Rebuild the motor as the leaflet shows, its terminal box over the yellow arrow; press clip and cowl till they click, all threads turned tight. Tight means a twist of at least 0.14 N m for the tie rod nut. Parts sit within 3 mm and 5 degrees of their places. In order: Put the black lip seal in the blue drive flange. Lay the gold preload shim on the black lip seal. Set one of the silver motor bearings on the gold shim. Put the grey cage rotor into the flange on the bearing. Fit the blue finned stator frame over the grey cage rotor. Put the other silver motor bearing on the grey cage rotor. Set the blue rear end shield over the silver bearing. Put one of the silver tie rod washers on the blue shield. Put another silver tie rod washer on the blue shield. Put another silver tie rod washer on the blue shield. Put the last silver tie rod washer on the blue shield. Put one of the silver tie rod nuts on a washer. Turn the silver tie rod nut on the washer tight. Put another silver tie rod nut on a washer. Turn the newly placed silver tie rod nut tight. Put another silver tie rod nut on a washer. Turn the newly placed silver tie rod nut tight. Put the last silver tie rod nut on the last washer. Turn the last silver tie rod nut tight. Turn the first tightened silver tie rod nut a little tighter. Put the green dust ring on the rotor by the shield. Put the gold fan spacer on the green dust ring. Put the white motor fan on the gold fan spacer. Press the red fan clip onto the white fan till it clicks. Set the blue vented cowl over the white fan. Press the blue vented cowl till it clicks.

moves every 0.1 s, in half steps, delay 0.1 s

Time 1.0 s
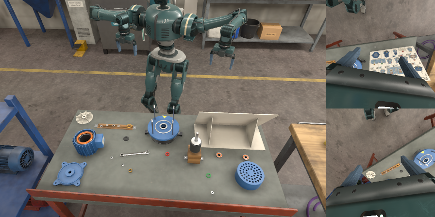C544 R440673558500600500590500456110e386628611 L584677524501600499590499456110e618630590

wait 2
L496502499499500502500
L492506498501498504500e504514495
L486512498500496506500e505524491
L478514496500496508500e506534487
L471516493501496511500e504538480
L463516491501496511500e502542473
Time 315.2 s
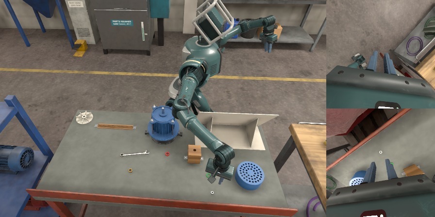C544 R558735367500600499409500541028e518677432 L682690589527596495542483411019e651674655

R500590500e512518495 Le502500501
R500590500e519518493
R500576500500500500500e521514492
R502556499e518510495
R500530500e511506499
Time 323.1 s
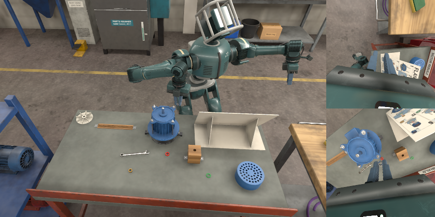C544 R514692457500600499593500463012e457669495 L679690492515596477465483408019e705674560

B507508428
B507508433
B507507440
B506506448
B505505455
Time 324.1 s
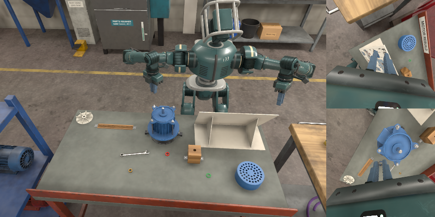C544 R483692482499600500571500430012e445669539 L649690452505596473432483428019e700674504

hold
hold
hold
R500526500
R500552500
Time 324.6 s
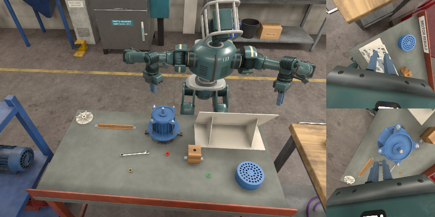C544 R483692482499600500571500430012e445669540 L649690452505596473432483428019e700674504

R498574501
R498580499
R500570500
R500550500
R498526499
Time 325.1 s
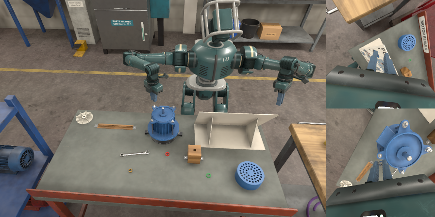C544 R483710482499600500571501430012e444675544 L649690452505596473432483428019e700674504

hold
hold
hold
hold
R501508504
R500516506
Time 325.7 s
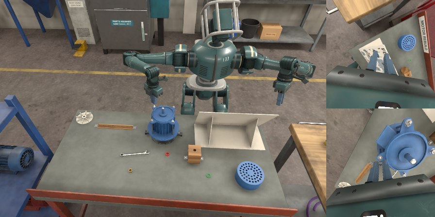C544 R483714482499600500571500430012e443676545 L649690452505596473432483428019e700674504

R499522504
R500524500
R500522500
R500520500500508500500
R500514500500542500500
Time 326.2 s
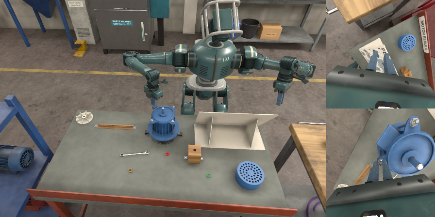C544 R483720483499600500571500429012e443677546 L649690452505596473432483428019e700674504

R500504500500580500500
R500504500500598500500
R500504500500600500500
R500504500500600500500
R500504500500600500500
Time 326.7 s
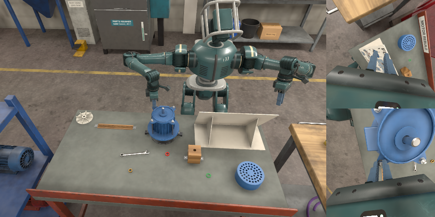C544 R483720483500600500500500400012e443678546 L649690452505596473432483428019e700674504

R500504500500600500500e503494505
R500502500500602500500
R500502500500602500500
R500502500500600500500
R500502500500600500500
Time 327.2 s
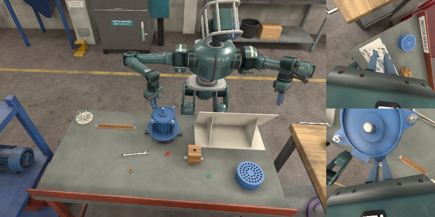C544 R483720483500600500419500442012e443677547 L649690452505596473432483428019e700674504

R500502500500602500500
R499502502500600500500
R499502502500602500500
R500502500500602500500
R500502500500598500500
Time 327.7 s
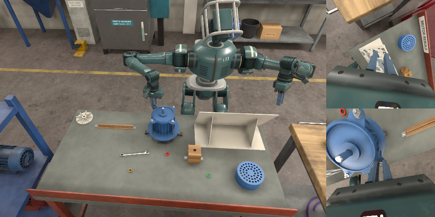C544 R483720483500600499406500533012e443678547 L649690452505596473432483428019e700674504

R500502500500600500500
R500502500500600500500e501496502
R500502500500600500500
R500502500500600500500
R502502501500600500500
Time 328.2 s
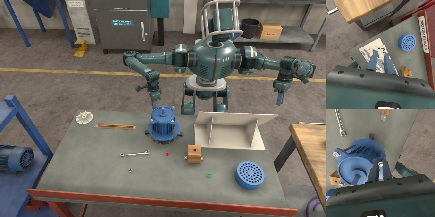C544 R482721483500600499472500596012e443677547 L649690452505596473432483428019e700674504

R502502501500600500500
R502502501500600500500
R500502500500594500500
R500502500500558500500
hold
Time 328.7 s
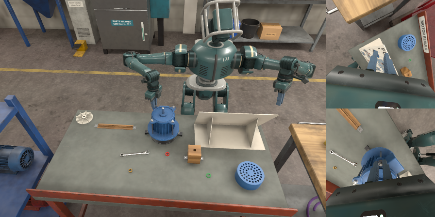C544 R483721483499600500557501582012e443678547 L649690452505596473432483428019e700674504

hold
R500502500500500500500
hold
R500502500500498500510
R500502500500498500507
hold
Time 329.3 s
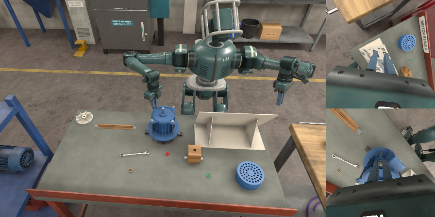C544 R483721483500600500560501580016e443678547 L649690452505596473432483428019e700674504

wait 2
R500498500
R500498500500492500500
R500498500500456500500
R500500500500416500500e501494502
R500500500500398500500
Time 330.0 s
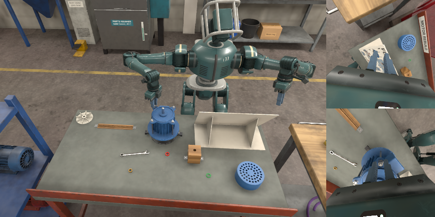C544 R483721483500600500547501588019e443678547 L649690452505596473432483428019e700674504

R501500498500396500500
R500502500500396500500
R500500500500394500500
R500500500500394500500
R500500500500394500500
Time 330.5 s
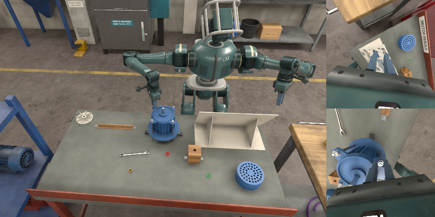C544 R483721483500600499452500588019e443677547 L649690452505596473432483428019e700674504

R500500500500394500500
R500500500500394500500
R500500500500394500500
R500500500500396500500
R500500500500394500500e499494502 Le499500502
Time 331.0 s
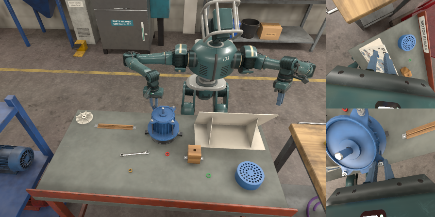C544 R483721483500600500400500507019e443678547 L649690452505596473432483428019e700674504

R500500500500394500500
R500498500500394500500
R500500500500394500500
R500500500500396500500
R500500500500394500500
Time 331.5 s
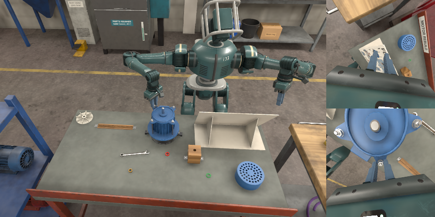C544 R483720483500600500441500420019e443677547 L649690452505596473432483428019e700674504

R500500500500392500500
R500502500500396500500
R500500500500396500500
R500500500500394500500
R500500500500394500500
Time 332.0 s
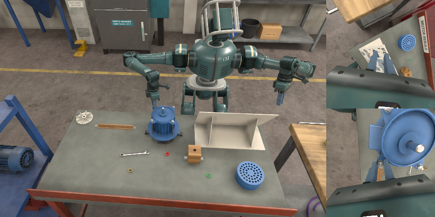C544 R483721483500600499536499407019e443678547 L649690452505596473432483428019e700674504

R500500500500394500500e499494502 Le499500502
R500500500500394500500
R500500500500400500500
R500502500500438500500
R500500500500480500500
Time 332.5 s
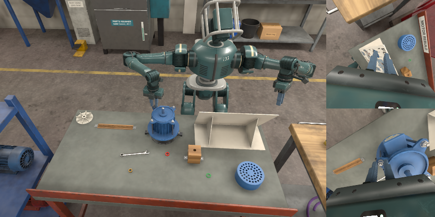C544 R483721483500600499598500479019e443677547 L649690452505596473432483428019e700674504

hold
R500500500500500500497
hold
hold
R500500500500500500484
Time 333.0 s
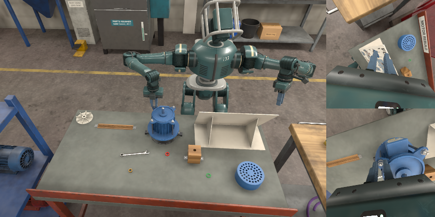C544 R483721483500600499599500488016e443678547 L649690452505596473432483428019e700674504

hold
hold
hold
R500500500500508500500
R500500500500546500500
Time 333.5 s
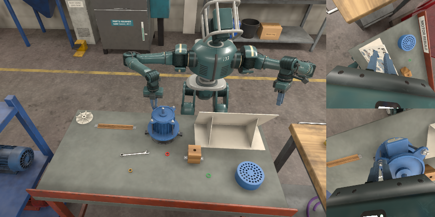C544 R483721483500600499599500488012e443678547 L649690452505596473432483428019e700674504

R500500500500586500500
R500500500500602500500
R500500500500606500500
R500500500500606500500
R500500500500606500500
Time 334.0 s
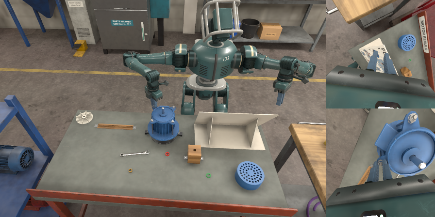C544 R483721483500600499557500418012e443678547 L649690452505596473432483428019e700674504

R500500500500606500500
R500500500500606500500e501494502 Le499500502
R500500500500606500500
R500500500500606500500
R500500500500606500500
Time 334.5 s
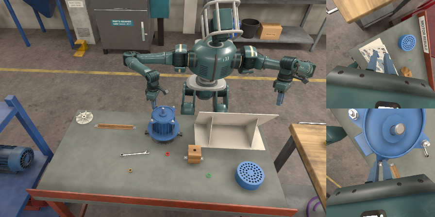C544 R483721483500600500461500408012e443677547 L649690452505596473432483428019e700673504

R500500500500608500500
R500500500500606500500
R500500500500606500500
R500500500500606500500
R500500500500606500500
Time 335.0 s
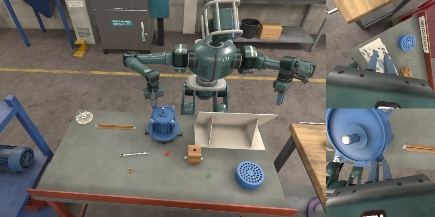C544 R483721483500600500401500485012e443678547 L649690452505596473432483428019e700673504

R500498500500606500500e499494502 Le499500502
R500498500500608500500
R500498500500608500500
R500498500500608500500
R500498500500606500500
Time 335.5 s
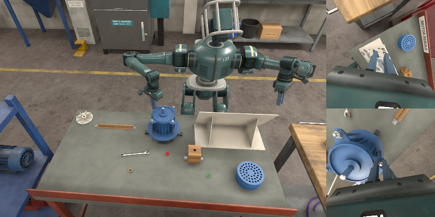C544 R483721483500600500429500570012e443677547 L649690452505596473432483428019e700673504

R500498500500606500500
R500498500500606500500
R500498500500608500500
R500498500500606500500
R500498500500598500500e501494502
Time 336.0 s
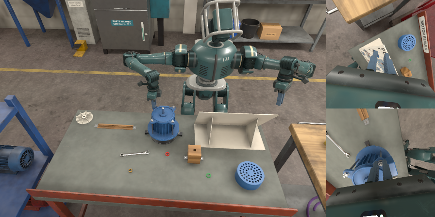C544 R483721483500600500531500595012e443678547 L649690452505596473432483428019e700673504

R500498500500562500500 Le499504498
R500498500500522500500
hold
hold
hold
hold
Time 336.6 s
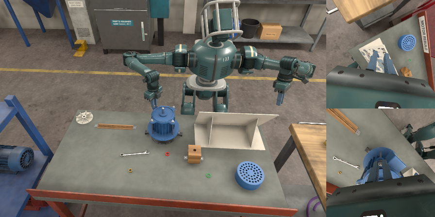C544 R483721483500600500564500577012e443677547 L649690452505596473432483428019e700674504

hold
R500496500
hold
hold
R500496500500500500510
R500496500500500500507
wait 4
R500500500500476500500
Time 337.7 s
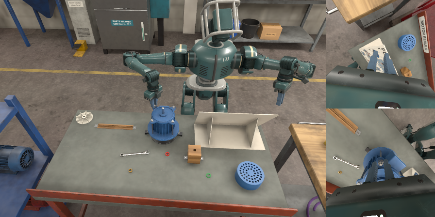C544 R483720483500600499564500577019e443677547 L649690452505596473432483428019e700674504

R500500500500432500500
R500500500500404500500
R500500500500396500500
R500500500500394500500e501496502
R500500500500394500500
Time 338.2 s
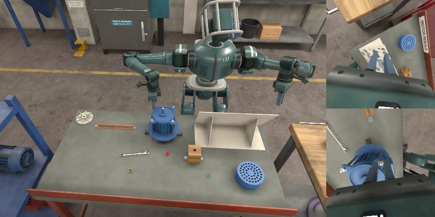C544 R483720483500600500506500600019e443678547 L649690452505596473432483428019e700674504

R500500500500394500500
R500500500500394500500
R500500500500394500500
R500500500500394500500
R500500500498394499500
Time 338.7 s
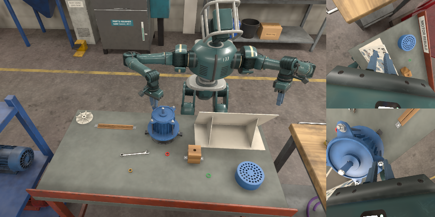C544 R483720483500600500413500550019e443677546 L649690452505596473432483428019e700674504

R500500500498394499500
R500500500500394500500e501494502
R500500500499394502500
R500500500500394500500
R499500502500396500500
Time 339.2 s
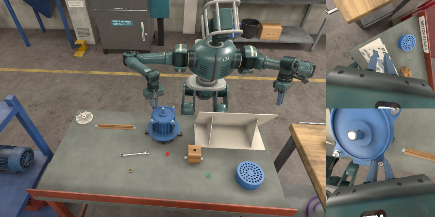C544 R483720483500600499412499453019e443677547 L649690452505596473432483428019e700674504

R500500500500396500500
R500500500500396500500
R500500500500394500500
R500500500500394500500
R500500500500394500500
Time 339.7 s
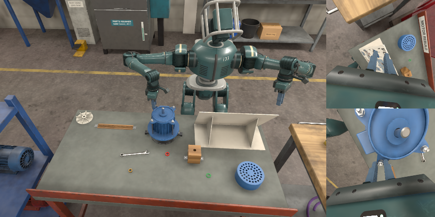C544 R483720483500600499491499400019e443678547 L649690452505596473432483428019e700674504

R500500500500394500500
R500500500500394500500
R500500500500394500500e500494500 Le499500502
R500500500500396500500
R500498500500394500500
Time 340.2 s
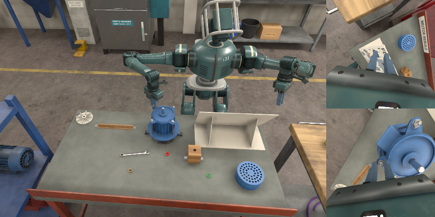C544 R483720483500600499580500440019e443678547 L649690452505596473432483428019e700674504

R500502500500418500497
R500502500500462500500
R500502500
hold
R500500500500500500484
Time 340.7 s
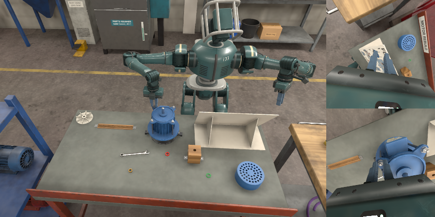C544 R483721483500600500599500483016e443678547 L649690452505596473432483428019e700674504

hold
hold
hold
R500500500500508500500
R500500500500544500500
R500500500500584500500
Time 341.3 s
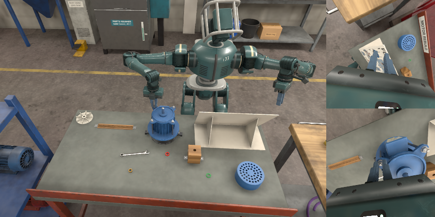C544 R483721483500600500598500481012e443678547 L649690452505596473432483428019e700674504

R500500500500602500500
R500500500500606500500
R500500500500606500500
R500500500500606500500
R500500500500606500500e500492500 Le499500502
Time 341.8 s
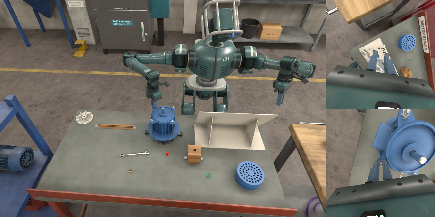C544 R483721483500600499545500411012e443678547 L649690452505596473432483428019e700674504

R500500500500604500500
R500500500500606500500
R500500500500606500500
R500498500500606500500
R500498500500604500500
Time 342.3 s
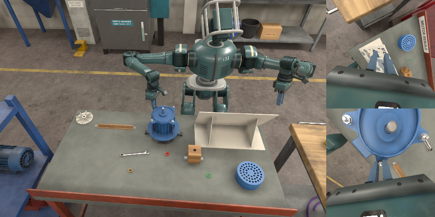C544 R483721483500600499448499415012e443677547 L649690452505596473432483428019e700673504

R500498500500606500500
R500498500500606500500
R500498500500608500500
R500498500500606500500
R500498500500606500500
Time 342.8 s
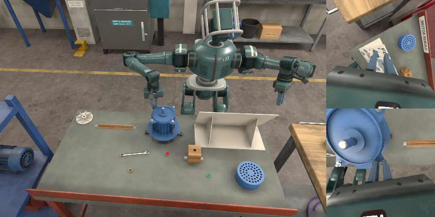C544 R483721483500600500400500497012e443678547 L649690452505596473432483428019e700673504

R500498500500606500500e499494502 Le499500502
R500498500500606500500
R500498500500606500500
R500498500500606500500
R500498500500606500500
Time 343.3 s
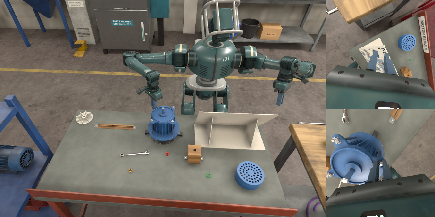C544 R483721483500600500437500578012e443677547 L649690452505596473432483428019e700673504

R500498500500606500500
R500498500500606500500
R500498500500606500500
R500498500500598500500
R500498500500560500500
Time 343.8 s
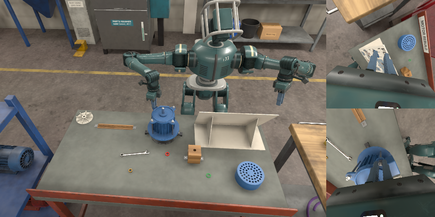C544 R483721483500600500532500595012e443678547 L649690452505596473432483428019e700673504

R500498500500520500500
hold
hold
R500498500500500500510
R500498500500500500507
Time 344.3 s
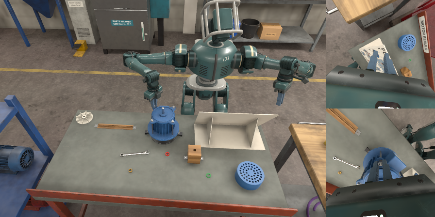C544 R483721483500600500564500577012e443678547 L649690452505596473432483428019e700673504

hold
hold
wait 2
R502500501500492500500
R502500501500456500500
R500500500500416500500
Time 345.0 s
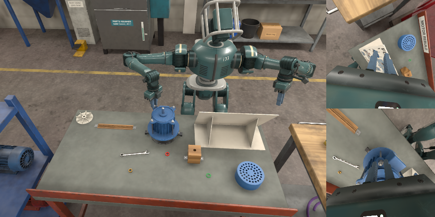C544 R483721483500600500562500578019e443678547 L649690452505596473432483428019e700673504

R498500499500398500500
R500500500500396500500
R500500500500394500500
R500500500500394500500
R500500500500396500500
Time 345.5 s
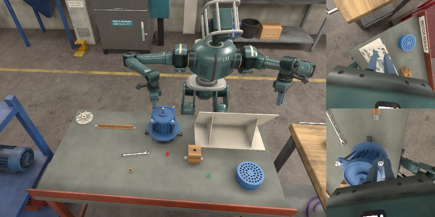C544 R483721483500600500476500597019e443678546 L649690452505596473432483428019e700673504

R500500500500394500500
R500500500498394499500
R500500500498396499500
R500500500500396500500
R500500500500394500500e502494499
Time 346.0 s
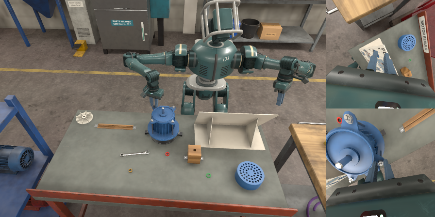C544 R483721483500600499405500532019e443679547 L649690452505596473432483428019e700673504

R500500500500394500500
R500500500500394500500
R500500500500394500500
R500498500500394500500
R500500500500396500500
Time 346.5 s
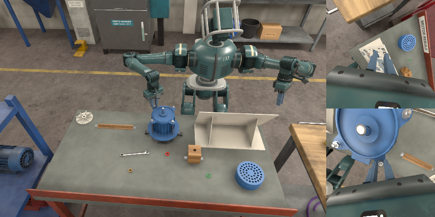C544 R483721483500600500423500437019e443678546 L649690452505596473432483428019e700673505

R500500500500396500500
R500500500500396500500
R500500500500394500500
R500500500500394500500
R500500500500394500500
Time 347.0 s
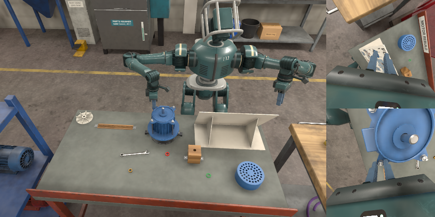C544 R483721483500600500512500401019e443679546 L649690452505596473432483428019e700673505

R500500500500394500500e499494502 Le499500502
R500500500500396500500
R500500500500396500500
R500502500500402500497
R500502500500438500500
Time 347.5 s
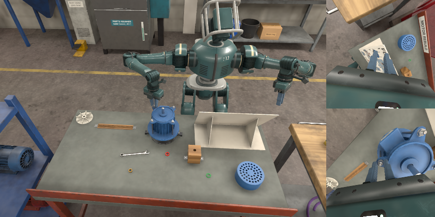C544 R483721483500600500590500457019e443678546 L649690452505596473432483428019e700673505

R500504500
hold
R500500500500500500500
R500500500500500500484
hold
